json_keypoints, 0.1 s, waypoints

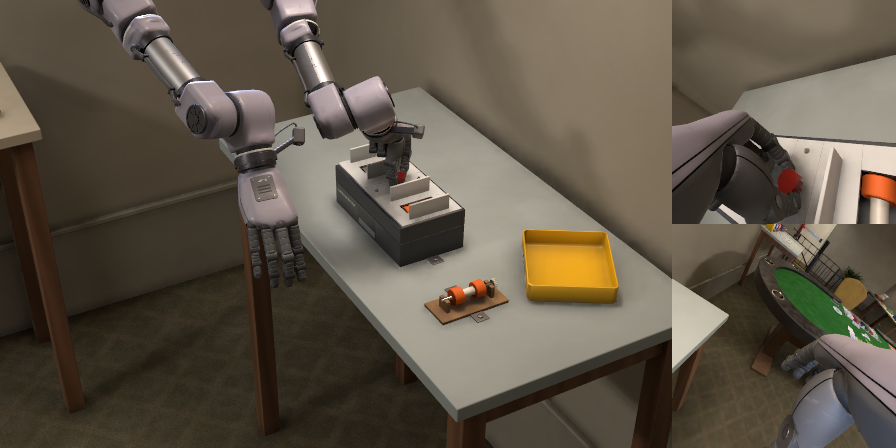R 621 44 166, 0 0 -100, 100 0 0, 96, tips 15 -12 123, 26 105 124, 5 106 125, -16 106 122, -40 102 103. L 372 340 104, 1 0 -100, 78 -62 1, 9, tips 14 -29 124, 22 -62 126, 5 -45 63, -12 -43 55, -28 -40 51. Base. Camera 1946 -332 1124, -79 28 -55, 35 94 -2
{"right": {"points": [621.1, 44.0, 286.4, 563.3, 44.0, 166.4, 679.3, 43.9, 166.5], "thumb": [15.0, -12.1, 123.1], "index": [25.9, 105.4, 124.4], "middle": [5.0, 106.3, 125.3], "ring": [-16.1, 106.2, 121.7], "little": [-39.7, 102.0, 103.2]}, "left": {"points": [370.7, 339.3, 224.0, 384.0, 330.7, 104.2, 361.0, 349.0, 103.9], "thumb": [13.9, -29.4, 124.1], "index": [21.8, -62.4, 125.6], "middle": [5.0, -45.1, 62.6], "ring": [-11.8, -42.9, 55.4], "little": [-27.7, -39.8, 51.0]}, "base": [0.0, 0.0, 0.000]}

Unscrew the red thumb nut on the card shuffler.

{"right": {"points": [621.2, 44.1, 286.5, 563.2, 44.1, 166.5, 679.2, 44.0, 166.5]}, "left": {"points": [372.8, 338.1, 226.0, 387.3, 333.2, 106.1, 359.5, 344.7, 106.0], "thumb": [14.0, -28.7, 124.1], "index": [21.8, -63.4, 125.6], "middle": [5.0, -44.3, 63.1], "ring": [-11.6, -42.1, 56.0], "little": [-27.5, -39.9, 50.9]}, "base": [0.1, 0.0, 0.000]}
